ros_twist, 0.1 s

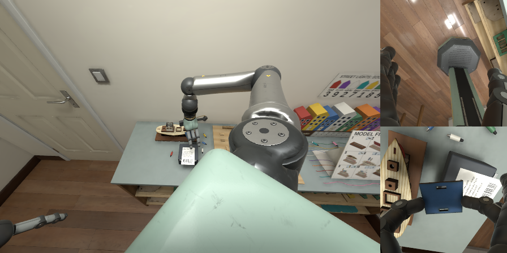R 392 -418 168, -1 0 -100, -85 53 1, 47, tips 0 -35 131, 23 83 143, 0 30 131, -23 82 143. L 432 222 303, 0 0 -100, 0 -100 0, 126, tips 0 76 145, 23 -74 147, 0 -74 147, -23 -74 147. Base. Head -51 49. Camera 104 -62 767, 41 -51 -75, -78 -63 0

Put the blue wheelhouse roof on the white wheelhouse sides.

right_twist: {linear: {x: 0.114, y: 0.003, z: -0.003}, angular: {x: -0.01, y: 0.01, z: 0.70}}
right_gripper: {position: 0.033}
right_thumb: {thumb_x: 0.000, thumb_y: 0.000, thumb_z: 0.000}
right_index: {index_x: 0.000, index_y: 0.000, index_z: 0.000}
right_middle: {middle_x: 0.000, middle_y: 0.000, middle_z: 0.000}
right_ring: {ring_x: 0.000, ring_y: 0.000, ring_z: 0.000}
left_twist: {linear: {x: 0.000, y: 0.000, z: 0.000}, angular: {x: 0.00, y: 0.00, z: 0.00}}
left_gripper: {position: 0.126}
left_thumb: {thumb_x: 0.000, thumb_y: 0.000, thumb_z: 0.000}
left_index: {index_x: 0.000, index_y: 0.000, index_z: 0.000}
left_middle: {middle_x: 0.000, middle_y: 0.000, middle_z: 0.000}
left_ring: {ring_x: 0.000, ring_y: 0.000, ring_z: 0.000}
cmd_vel: {linear: {x: 0.000, y: 0.000}, angular: {z: 0.00}}
head: {pan: 0.00, tilt: 0.00}
